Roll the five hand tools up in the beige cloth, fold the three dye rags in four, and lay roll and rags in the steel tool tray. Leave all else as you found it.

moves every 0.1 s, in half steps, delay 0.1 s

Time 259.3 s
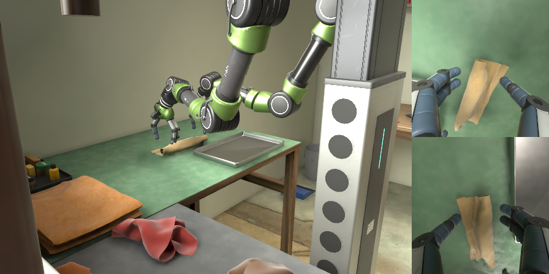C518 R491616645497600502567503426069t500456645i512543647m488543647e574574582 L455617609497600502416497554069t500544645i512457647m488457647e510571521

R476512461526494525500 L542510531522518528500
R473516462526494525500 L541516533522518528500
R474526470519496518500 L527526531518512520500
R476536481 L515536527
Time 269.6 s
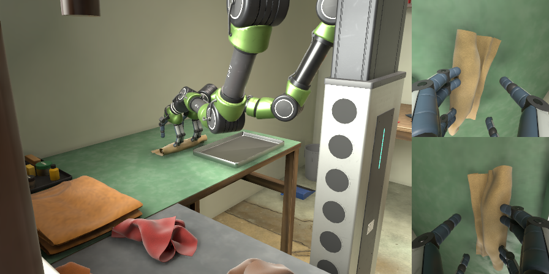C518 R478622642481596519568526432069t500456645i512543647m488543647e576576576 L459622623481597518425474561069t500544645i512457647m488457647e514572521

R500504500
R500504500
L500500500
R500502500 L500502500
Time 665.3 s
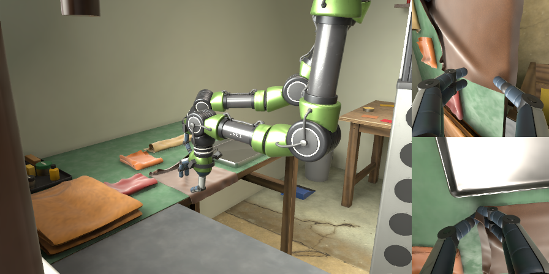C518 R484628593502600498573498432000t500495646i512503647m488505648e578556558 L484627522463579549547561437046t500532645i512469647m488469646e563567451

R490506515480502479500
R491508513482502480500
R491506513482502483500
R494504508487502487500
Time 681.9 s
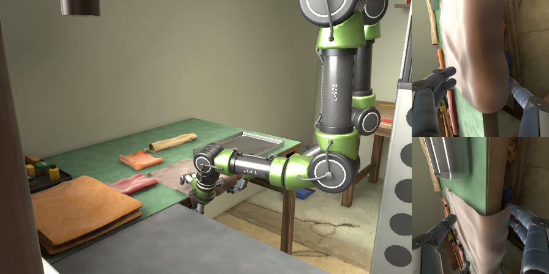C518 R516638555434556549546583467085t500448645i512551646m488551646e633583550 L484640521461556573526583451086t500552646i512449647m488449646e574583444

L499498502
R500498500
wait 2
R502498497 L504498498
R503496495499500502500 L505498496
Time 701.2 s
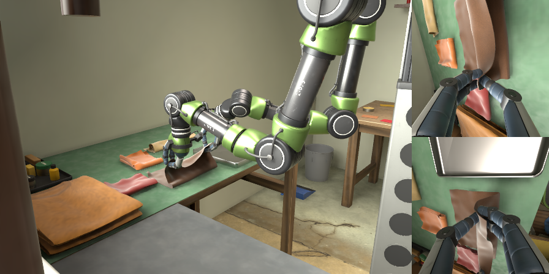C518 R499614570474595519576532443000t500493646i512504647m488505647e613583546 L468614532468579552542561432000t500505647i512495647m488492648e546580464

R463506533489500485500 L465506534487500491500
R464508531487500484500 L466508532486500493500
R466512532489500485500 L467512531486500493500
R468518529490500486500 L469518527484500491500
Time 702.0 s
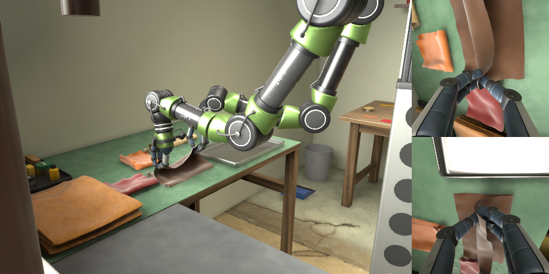C518 R488620580491599507580511441000t500493646i512504647m488505647e593580550 L457620542478590537548543423000t500505647i512495647m488492648e529570480

R478528521492500490500 L479528520482500490500
R481522516 L484520516486500493500
R488516511496500495500 L489514509489500495500
hold
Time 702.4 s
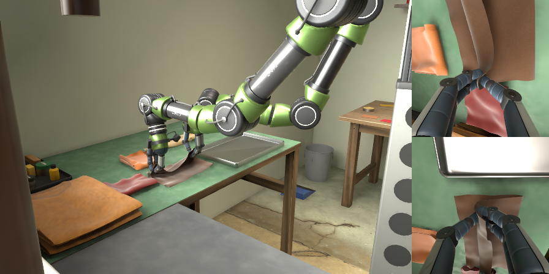C518 R484625583496600503580505440000t500493646i512504647m488505647e586577553 L453625545483595528550533420000t500505647i512495647m488492648e521562487

hold
hold
L503498499
hold
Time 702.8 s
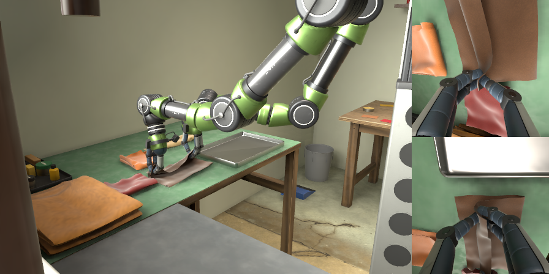C518 R484625584497600502580504440000t500493646i512504647m488505647e584576553 L453626546484595526550531419000t500505647i512495647m488492648e519560489

hold
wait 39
R502500501497500498500
R501500503496500495500 L500500500
R498500503492500490500 L499500502498498499500
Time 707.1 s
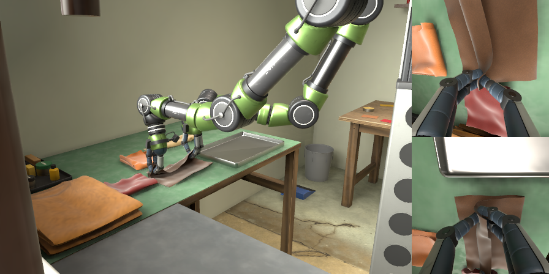C518 R484626584498600502580503440000t500493646i512504647m488505647e584576553 L453626546484595526550531419000t500505647i512495647m488492648e519560489

R497500505490500486500 L499500502497498498500
R495500507485500483500 L499500502495498497500
R494500508485502480500 L499500502495498497500
R494500508483502479500 L499500502495498497500
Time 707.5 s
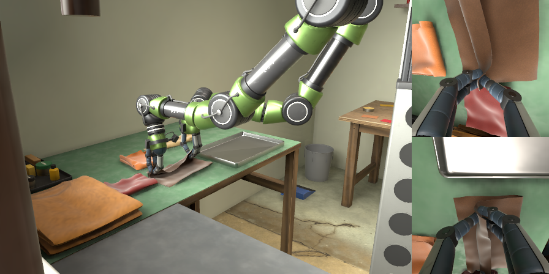C518 R483626585506600496580493440000t500493646i512504647m488505647e579574555 L452626546485596524551529419000t500505647i512495647m488492648e518558491

R494500508483502479500 L499502502495498497500
R495500507483502479500 L498500503497498498500
R495500507483502479500 L498500503497498498500
R494500508485502480500 L499500502495498497500
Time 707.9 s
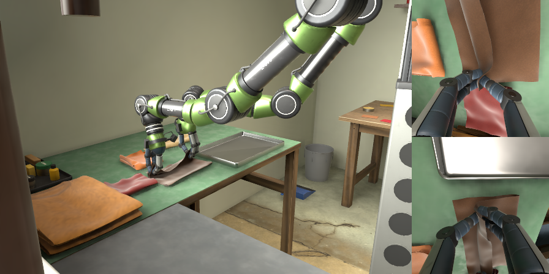C518 R483626586518597486577477441000t500493646i512504647m488505647e571569559 L452627547486597522552526419000t500505647i512495647m488492648e515555493

R494500508485500480500 L499500502495498497500
R494500508485500480500 L499500502495498497500
R495500507486500481500 L499500502497498498500
R498500506489502485500 L499500502497498498500
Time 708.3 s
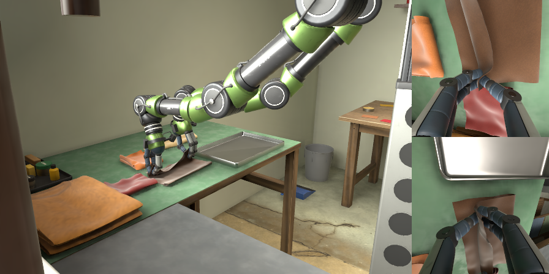C518 R482627587529593477573463443000t500493646i512503647m488505647e562561563 L451627547488597519554522419000t500505647i512495647m488492648e513552495

R499498504492502490500
hold
hold
hold
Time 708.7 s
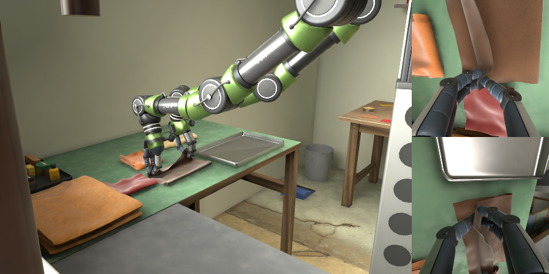C518 R481627588535590473571456445000t500493646i512503647m488505647e556555566 L451627548489598518555521419000t500505647i512495647m488492648e511549497

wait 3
L504496498
L505496496
hold
hold
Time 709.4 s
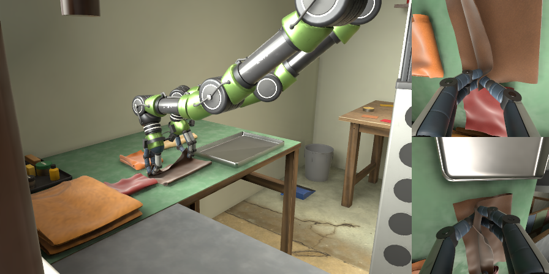C518 R481627588535590473571456444000t500493646i512503647m488505647e556555566 L451627548489598518555521419000t500505647i512495647m488492648e512549497

hold
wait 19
L501498503504500505500
L498496506507500507500t500486492i500509495m500511494
L497496508510500510500t500504497i500494498m500497498
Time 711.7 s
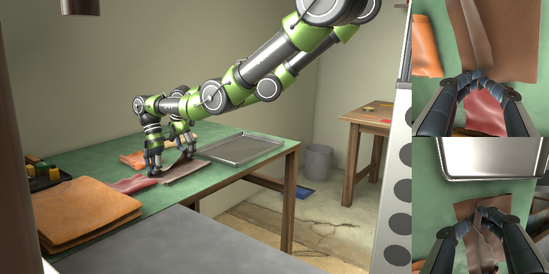C518 R481627588535590473571456444000t500493646i512503647m488505647e556555566 L451627548488598518554521419000t500505647i512495647m488492648e512550496

L497494508513500509500t500519499i500485499m500485499
L495496507515500510500t500517500m500483500
L495494507516500511500t500518501i500483501
L497496505516500511500t500509500i500490501
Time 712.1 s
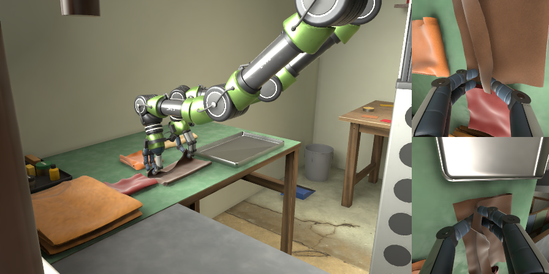C518 R481627588535590473571456444000t500493646i512503647m488505647e556555566 L450627549483596524553530421017t500518646i512485646m488482647e515554494

L498494506516500511500t500504500
L497494508516500511500i500498500
L498494506516500511500
L497494505516500511500
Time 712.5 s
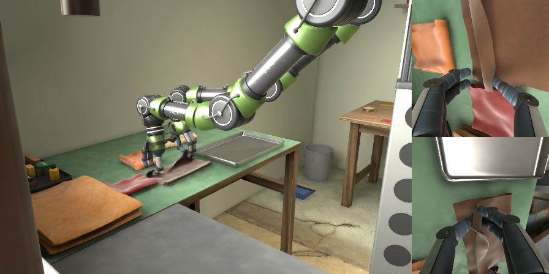C518 R481627588535590473570456444000t500493646i512503647m488505647e556555566 L449626551478592533551540424034t500526646i512475647m488475647e518559490

L497494505515500510500
L498494503
L501496503507500505500
hold
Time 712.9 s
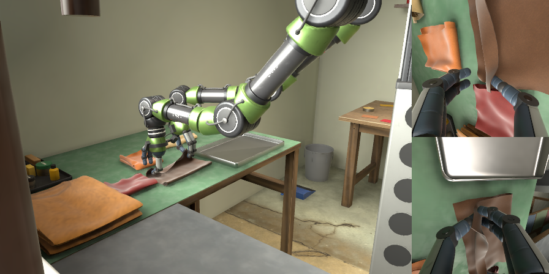C518 R481627588535590473571456444000t500493646i512503647m488505647e556555566 L448625552473587540548549427034t500526646i512475647m488475647e521563487

hold
L501498498
hold
L500498500
L499498504502500501500
L498498511505502503500
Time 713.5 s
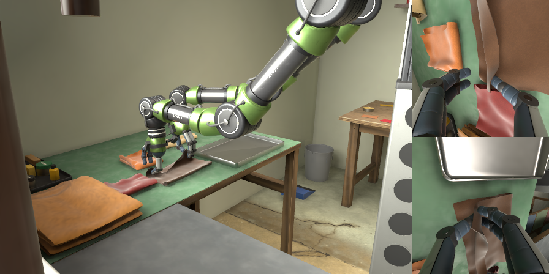C518 R481627588535590473571456444000t500493646i512503647m488505647e556555566 L448625552472586542548550428034t500526646i512475647m488475647e522564486

L495496518508504506500
L490496525510506507500
L487496530511504505500
L486496531509504504500
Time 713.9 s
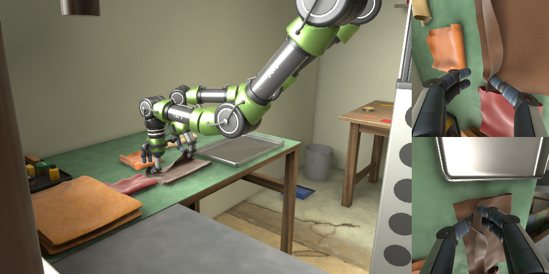C518 R481627588535590473571456444000t500493646i512503647m488505647e556555566 L447625555471584545546554429034t500526646i512475647m488475647e522563487

L485492533
L489484526
L493474517
L497466508502500501500
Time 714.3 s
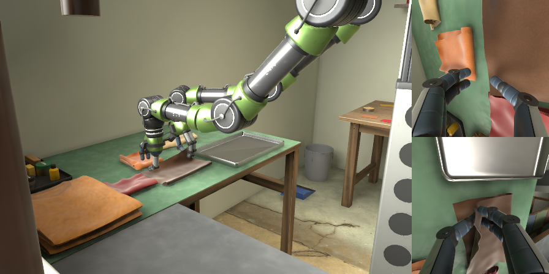C518 R481627588535590473571456444000t500493646i512503647m488505647e556555566 L444624560470582549544557431034t500526646i512475647m488475647e519560489

L500464500
L501466498502500501500
L501474498502500501500
L501482498
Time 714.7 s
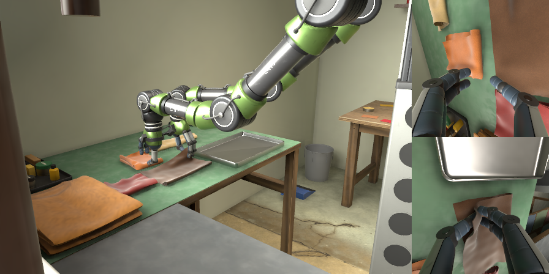C518 R481627588535590473571456444000t500493646i512503647m488505647e556555566 L444619561470581550543558431034t500526646i512475647m488475647e519560490

hold
hold
hold
hold
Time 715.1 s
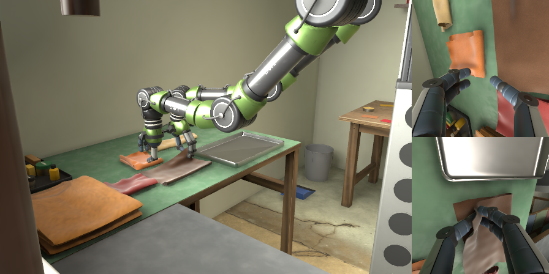C518 R481627588535590473570456444000t500493646i512503647m488505647e556555566 L443617561470581550543559431034t500526646i512475647m488475647e519560489

R500500500506500509500t500515492i500489494m500488494
R499502502513500516500t500502497i500502498m500501498
R499502502519500525500t500486500i500515500m500515500 L503498499
R499500502521500526500t500482500i500520500m500518500
R502498501522500528500t500481501i500519500m500519500
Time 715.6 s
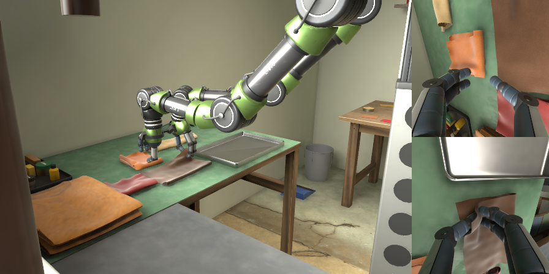C518 R480627588528593478573464442000t500491644i512507646m488508646e560560564 L443617561470581550543559431034t500526646i512475647m488475647e519560489

R502496501522500528500t500490500i500511500m500510500
R503494499522498528500
R503494499521498526500
R502494501521500526500
